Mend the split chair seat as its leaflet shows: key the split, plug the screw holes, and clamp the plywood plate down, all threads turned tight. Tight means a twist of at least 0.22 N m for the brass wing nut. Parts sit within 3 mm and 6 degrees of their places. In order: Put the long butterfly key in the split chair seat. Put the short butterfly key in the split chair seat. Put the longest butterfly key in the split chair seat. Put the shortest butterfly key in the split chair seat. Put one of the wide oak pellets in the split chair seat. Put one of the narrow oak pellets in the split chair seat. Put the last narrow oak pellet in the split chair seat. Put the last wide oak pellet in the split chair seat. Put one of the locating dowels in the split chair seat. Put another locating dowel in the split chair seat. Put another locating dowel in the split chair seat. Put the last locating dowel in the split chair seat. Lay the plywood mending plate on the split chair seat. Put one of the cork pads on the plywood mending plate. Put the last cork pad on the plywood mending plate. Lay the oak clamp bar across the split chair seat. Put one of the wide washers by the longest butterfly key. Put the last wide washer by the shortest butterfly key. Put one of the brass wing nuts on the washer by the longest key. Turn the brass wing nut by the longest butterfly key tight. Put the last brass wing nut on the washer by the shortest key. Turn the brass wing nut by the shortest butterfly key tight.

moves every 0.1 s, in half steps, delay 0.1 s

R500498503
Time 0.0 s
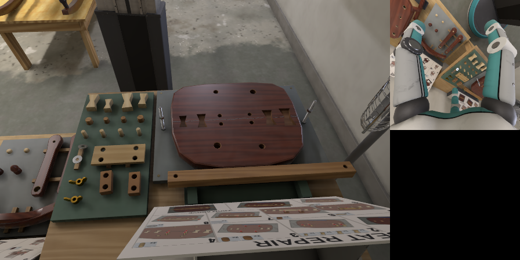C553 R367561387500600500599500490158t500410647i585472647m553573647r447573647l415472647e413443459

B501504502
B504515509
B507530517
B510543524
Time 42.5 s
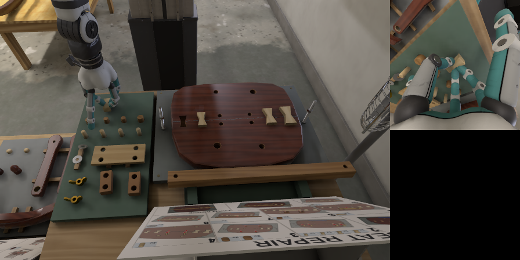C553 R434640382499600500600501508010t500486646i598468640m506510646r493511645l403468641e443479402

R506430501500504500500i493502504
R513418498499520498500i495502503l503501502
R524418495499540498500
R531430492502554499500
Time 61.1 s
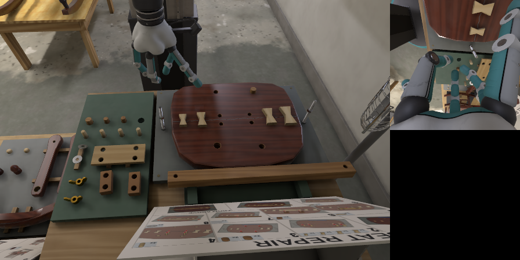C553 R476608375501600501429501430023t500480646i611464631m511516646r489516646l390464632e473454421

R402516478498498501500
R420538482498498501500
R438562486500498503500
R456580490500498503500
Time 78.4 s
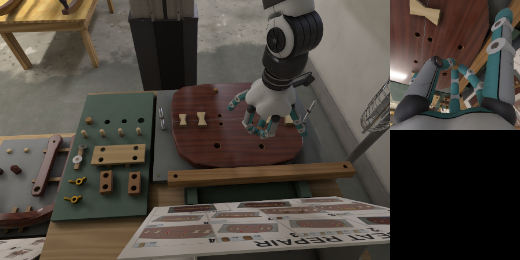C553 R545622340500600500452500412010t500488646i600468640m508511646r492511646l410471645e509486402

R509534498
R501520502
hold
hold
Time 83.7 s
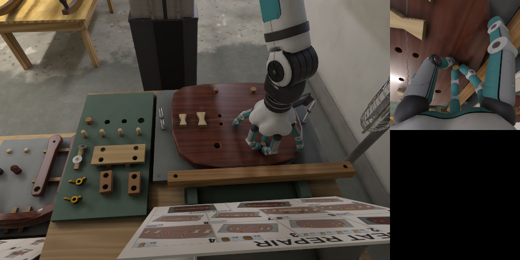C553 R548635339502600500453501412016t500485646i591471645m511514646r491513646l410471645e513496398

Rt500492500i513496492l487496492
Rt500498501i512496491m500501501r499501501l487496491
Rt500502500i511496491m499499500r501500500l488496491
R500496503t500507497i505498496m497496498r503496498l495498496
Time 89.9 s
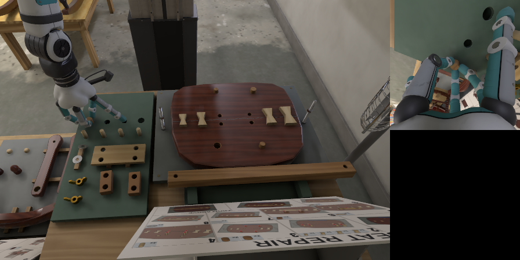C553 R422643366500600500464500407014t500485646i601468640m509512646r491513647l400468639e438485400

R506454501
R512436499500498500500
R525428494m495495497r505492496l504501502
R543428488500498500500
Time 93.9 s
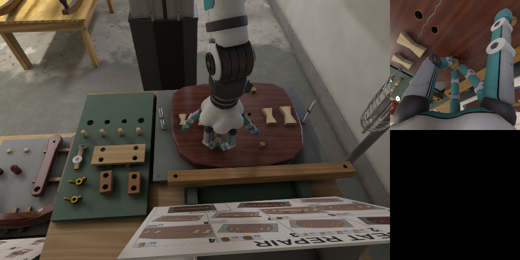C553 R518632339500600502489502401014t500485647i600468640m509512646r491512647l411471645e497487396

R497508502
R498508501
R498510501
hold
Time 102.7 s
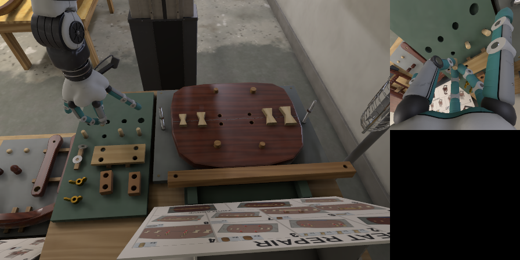C553 R440625354499600500503500400006t500488646i600467640m507509647r494508647l410471645e453473402

R591442515
R609458519
R620472521
R624484520
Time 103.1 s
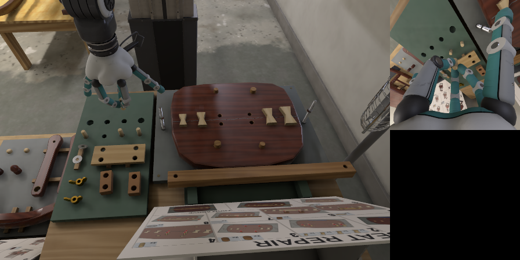C553 R459612357499600500503500400006t500488646i600467640m507509647r494508647l410471645e465463410

R626492519
R625500522
R624506520
R623516521
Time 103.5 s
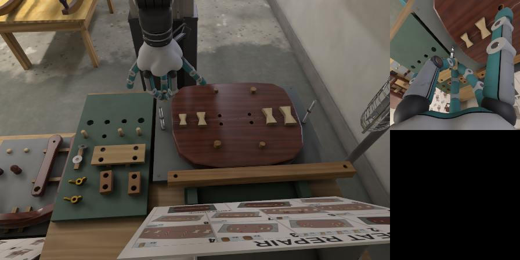C553 R487610361499600500503500400006t500488646i600467640m507509647r494508647l410471645e479460413

R619526519
R603538516
R584546513
R557552510
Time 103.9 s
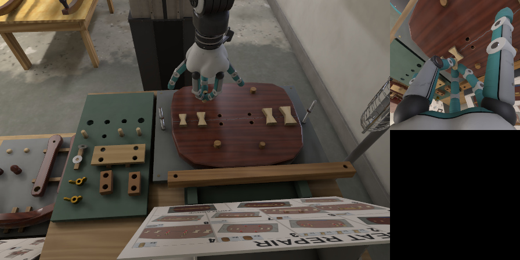C553 R512616365498600500504500400006t500488646i600467640m507509647r494508647l410471645e494465412

R533552508
R515542507
R504528502
R500514503
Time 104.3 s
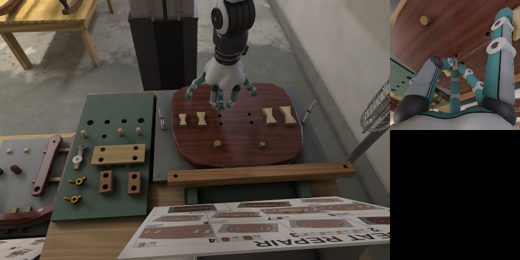C553 R521627367499600501503501400006t500488646i600467640m507509647r494508647l410471645e501473408

R498504501m494491494
hold
hold
hold
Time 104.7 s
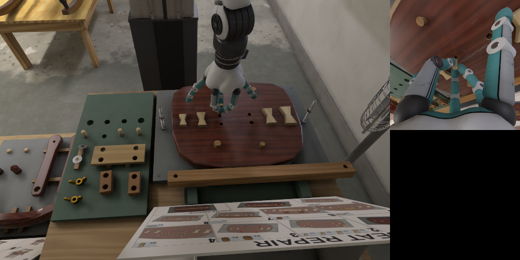C553 R521629367499600500504501400006t500488647i600467640m507509647r494508647l410471645e502474406

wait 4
R496500501502500496500
R495504496504500492500
R495508496504500492500
R497508500
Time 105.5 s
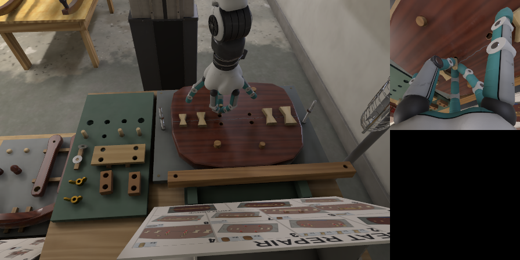C553 R521629366502600502503502400006t500488647i600467640m507509647r494508647l410471645e501475405

R498508501
R498510501
R498510501
R498510501
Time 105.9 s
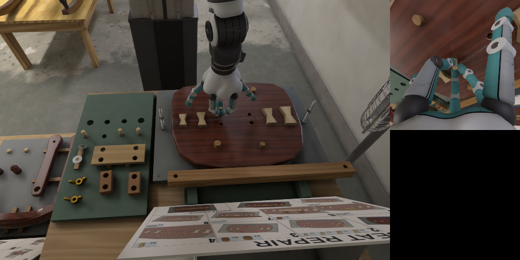C553 R521632366504600503504503400006t500488647i600467640m507509647r494508647l410471645e501477404

R497510502
R497510502
R497506502
R498502501
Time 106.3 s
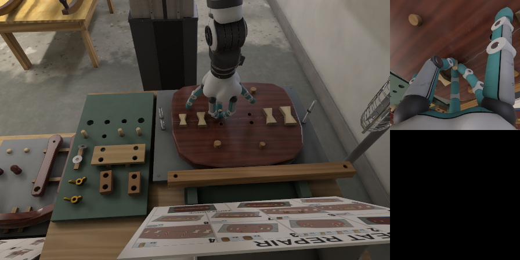C553 R521634366504600503504503400006t500488647i600467640m507509647r494508647l410471645e501479403

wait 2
Rt500508495m495493495r505493495
Rt500503498m498497498r502497498
Rt500499500m500501500r500501500
Rr500501500
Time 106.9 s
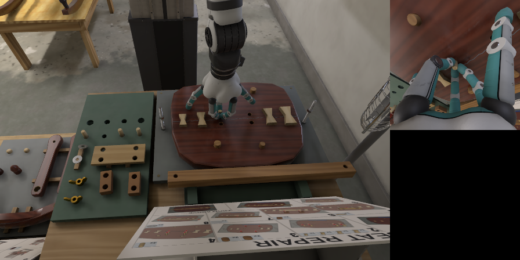C553 R521635366504600503504503400007t500487647i600467640m507509647r494508647l410471645e501479402

Rm501501500r500501500
Rt500499500r499501500
Rt500497500m502502500r498502500
Rt500494499i504499497m503504499r496506499l493498497
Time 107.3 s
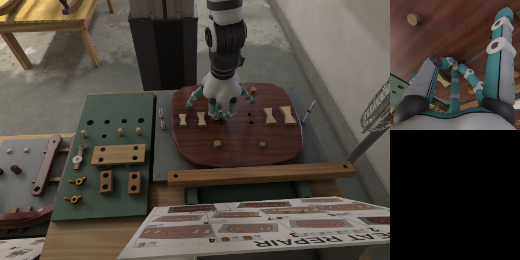C553 R521635366504600503504503400011t500485647i600467640m508511647r493510647l410471645e501479402

Rt500496500i506498495m502504500r497505500l487496492
Rt500499500i505499496r498503500l487496492
Ri510497492l489496492
Rl489496491
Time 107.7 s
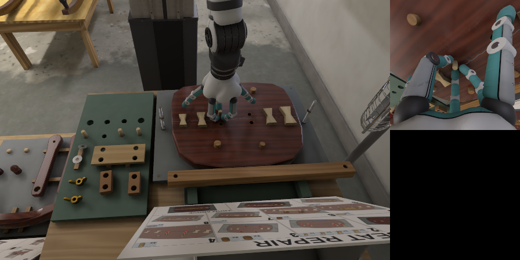C553 R521635366504600503504503400020t500481647i602467638m511514647r490515647l398467638e501479402

Rl492497493
R497484502l494498495
R497466502i504499496
R488444501500498500500i503499497
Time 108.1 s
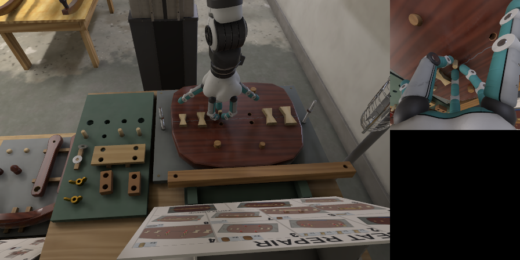C553 R521633366504600503504503400020t500482647i610464632m511515647r490515647l388463630e501478403

R474428499500496500500i503499497
R450426492500492500500i503499497
R424436489498486501500
R398454483500478503500
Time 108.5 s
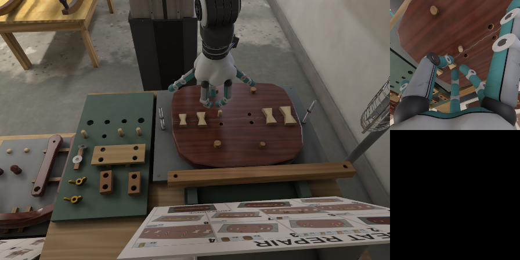C553 R513618365504600503508502400020t500482647i611464631m511515647r490515647l387463629e495468409

R383470480500470503500
R376486480500468503500
R376500480497466502500
R381516481497468502500
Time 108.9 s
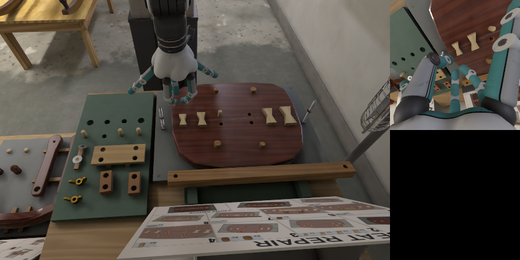C553 R488613360502600502530502405020t500482647i611464631m511515647r490515647l387463629e481463410

R390530482498470504500
R409546485498476504500
R430560489497482502500
R455564493497488502500
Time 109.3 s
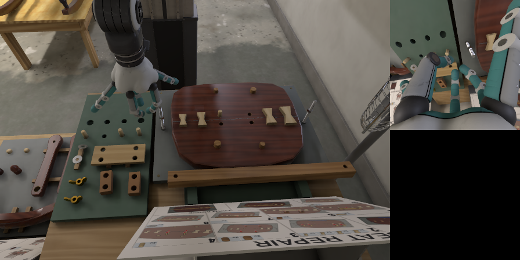C553 R467621356501600501548501412020t500482647i611464631m511515647r490515647l387463629e469467405

R474558499498494501500
R488546501
R494532502
R498516501
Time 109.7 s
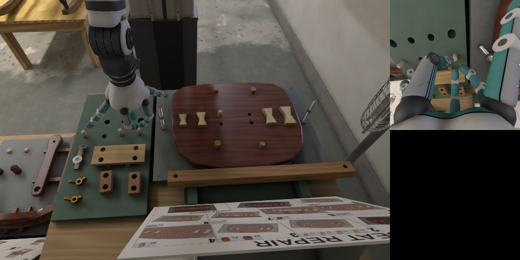C553 R462633355500600500552500415020t500482647i611464631m511515647r490515647l387463629e465476398

hold
hold
hold
R500508503500498500500
R500518503
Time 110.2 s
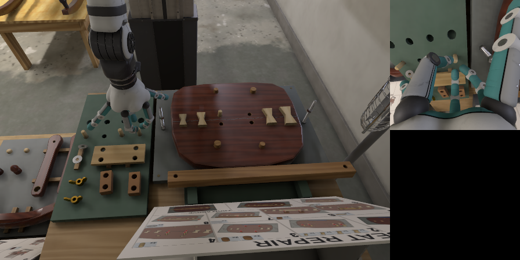C553 R462634355500600500552500415020t500482647i611464631m511515647r490515647l387463629e465478397

R500524500
R500524500498500501500
R500520503
R500512503
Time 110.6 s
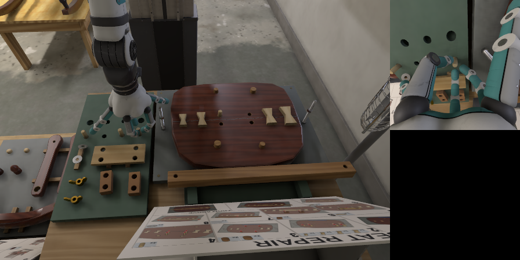C553 R462639355500600500553500415020t500482647i611464631m511515647r490515647l387463629e465482394

R498506501
hold
hold
hold
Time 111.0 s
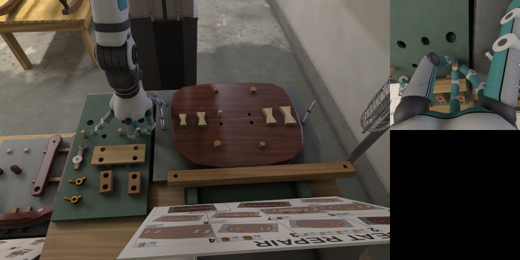C553 R462641355499600500553500415020t500482647i611464631m511515647r490515647l387463629e465484393

Rt500503500i502499498m498497500r502497500
Rt500505500m497496500r503495500
Rt500505500m497495500
Rt500505500m497495500r503495500
Rt500505500m497495500r504495500
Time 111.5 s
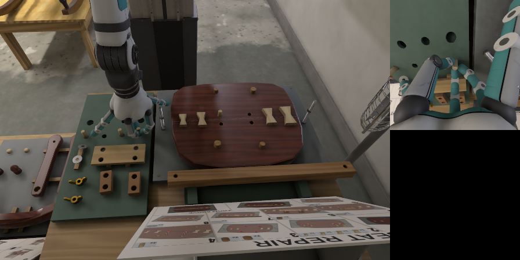C553 R462641355499600500553500415011t500487647i612463630m508511647r492511647l387463629e465484393

Rt500501499m498498499r501498499
Rt500505496i499500501m496496496r503496496l501501501
Rt500509494i496501504m494493494r506493494l504502504
Rt500512493i493502506m494492494r507492494l507502506
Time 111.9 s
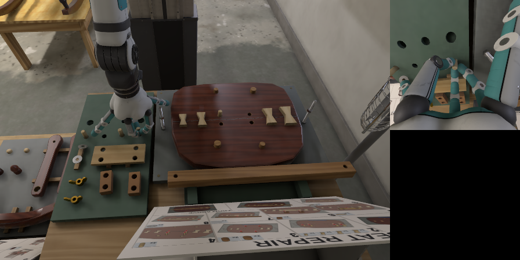C553 R462641355499600500553500415008t500488646i612463630m507510647r493509647l388464630e465483393

Rt500511494i493503506l506502505
Rt500510494i494502505l506502505
Ri494502505l506502505
Ri494502504l506502505
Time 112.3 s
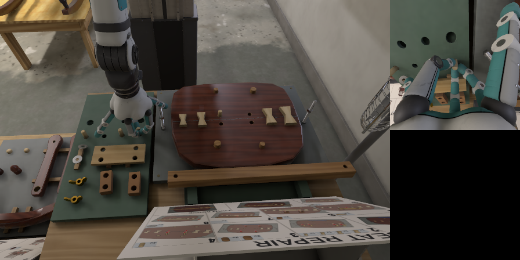C553 R462641355499600500553500415007t500488646i604466637m507509647r493509647l395466636e465484393

hold
R500490503
R500474503i496501502
R500452503i495502503
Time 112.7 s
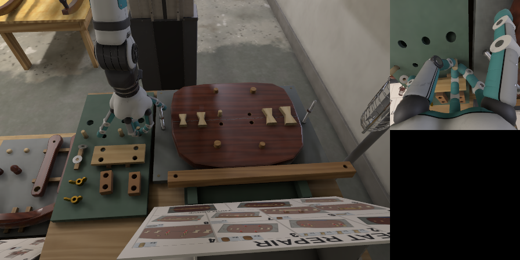C553 R462639355499600500553500415007t500488646i599468640m507509647r493509647l400468640e465483394

R501430502i495502503
R510412503i495502502
R520400503
R535406504i497501501
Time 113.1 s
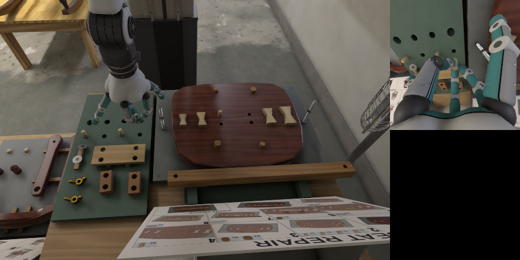C553 R464624355499600499553500415007t500488646i592470644m507509647r493509647l400468640e466472401

R554428505
R574458505
R595482507
R612494507
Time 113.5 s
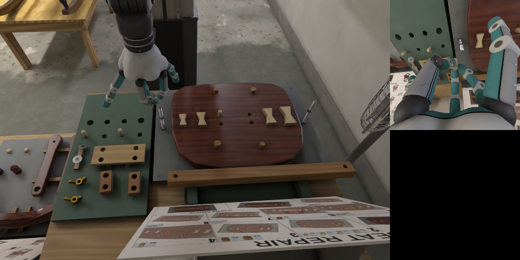C553 R477610356499600499553500415007t500489646i590471644m507509647r493509647l400468640e473462411

R620498508
R624500510
R624500510
R623500508
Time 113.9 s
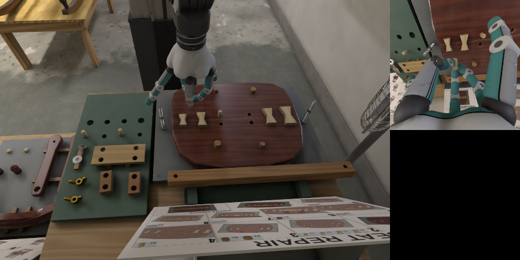C553 R504610358499600500553500415007t500489646i590471644m507509647r493509647l401468640e486462412

R622500510
R619502509
R610506508
R590522508
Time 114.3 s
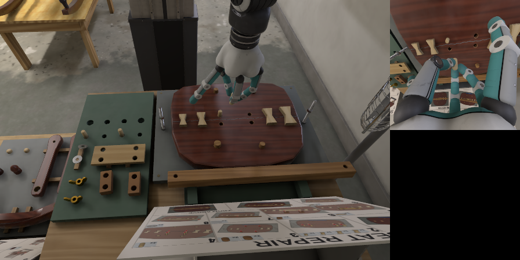C553 R530611360499600500553501415007t500489646i590471644m507509647r493509647l401468640e500466413

R566546506
R541562505
R520564503
R507550502
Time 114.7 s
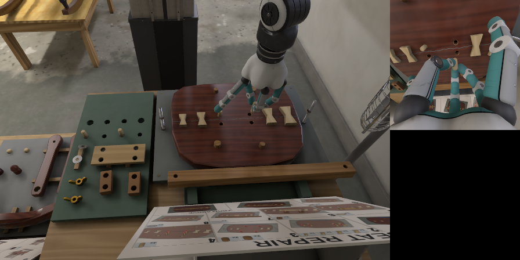C553 R544622361499600500553501415007t500489646i590471644m507509647r493509647l401468640e510475411

R501534502
R500520503
hold
hold
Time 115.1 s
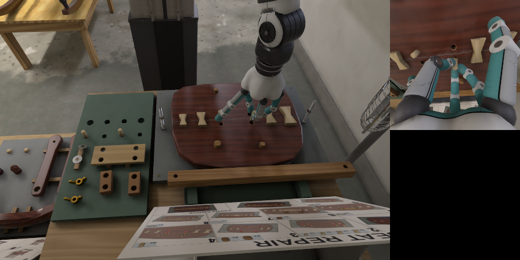C553 R544629361499600500553500415007t500489646i590471644m507509647r493509647l401468640e513481408

hold
R497500500499500498500
R496504495499500496500
R495506496499500496500
R496508498
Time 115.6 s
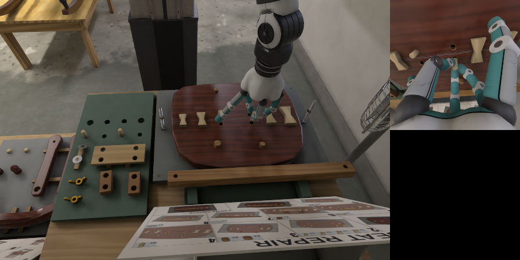C553 R544630360501600499553499415007t500489646i590471644m507509647r493509647l401468640e513481407

R498508501
R498510501
R497510502
R497510502
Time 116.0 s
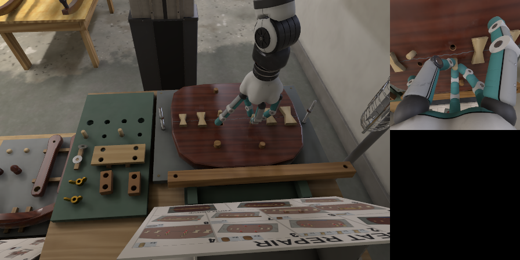C553 R544632360502600499553499415007t500489646i590471644m507509647r493509647l401468640e513483406

R498508501
R498508501
R497506502
R497504502t500509495i499500501m494491494r506492494
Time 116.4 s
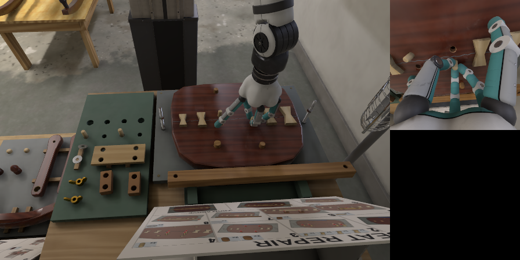C553 R544634360502600499553499415007t500489646i590471644m507509647r493509647l401468640e513485405

hold
hold
R498498501
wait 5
R497498502t500505497m496495497r503496497
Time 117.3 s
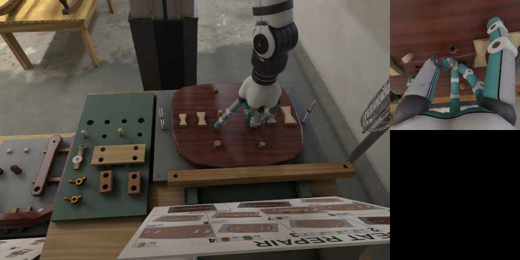C553 R544635360502600499553499415007t500488646i589471645m507509647r494509646l401468640e513485405

Rt500501500m500499500r500499500
Rt500499500m500501500r500501500
Rm500501500r500501500
Rt500499499m500501499r500501499
Rm501501499r499501499
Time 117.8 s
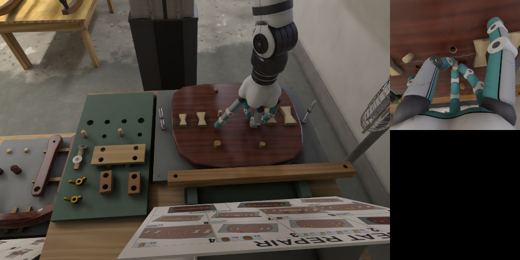C553 R544635360502600499553499415010t500487646i589471645m508511647r493510647l401468640e513485405

Rt500496500m503503500r497504500
Rt500496500m503503500r497503500
Ri508497496m502503500r498503500l496499497
Ri513496492l493498495
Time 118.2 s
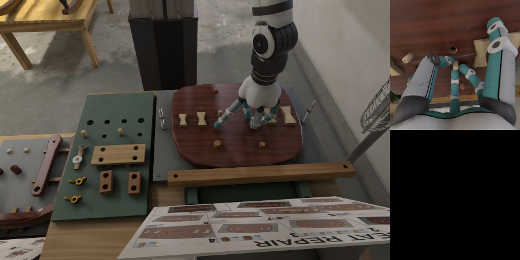C553 R544635360502600499553499415017t500483646i590471645m511513647r490513646l400468640e513485405

Ri516495489m500501500l493498494
Ri515495489l493498494
R498490501l493497493
R498476501i506498495l494498495
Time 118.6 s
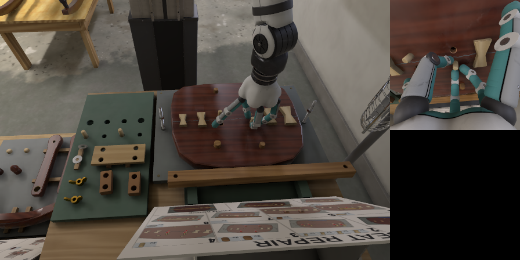C553 R544635360502600499553499415019t500482646i608465633m511514647r490514646l392465634e513485405

R491456502
R477434502t500500501i502500498
R453428500499498498500
R423438497500494500500i501500499
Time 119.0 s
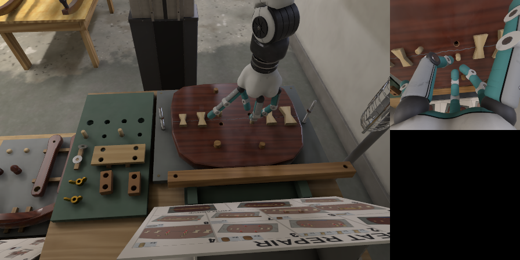C553 R541624360502600499553498415020t500482647i612464630m511514647r490514646l387463629e510478408

R399454495501492502500
R382472495501488502500l500500499
R372486495500486500500
R370494496500484500500l499500499
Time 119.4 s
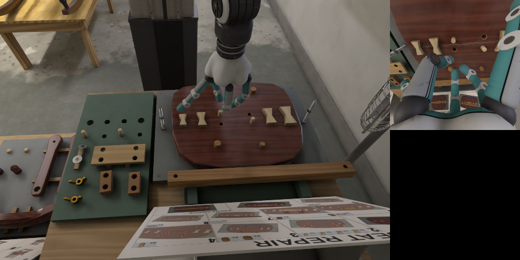C553 R519616358502600499559498419019t500482647i613464629m511514647r490514646l389464631e498468410

R370498496500480503500l498499498
R369500495500480503500
R369500495500480503500l496499496
R369500495500480503500
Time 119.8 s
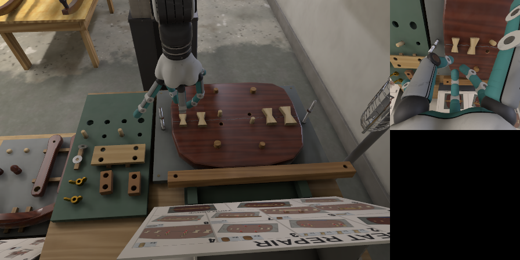C553 R491616357502600499570498429019t500482647i613464629m511514647r490514646l390464632e483465408

R369504495500482503500
R372512495500484503500
R384528494500486503500
R402544495500490503500
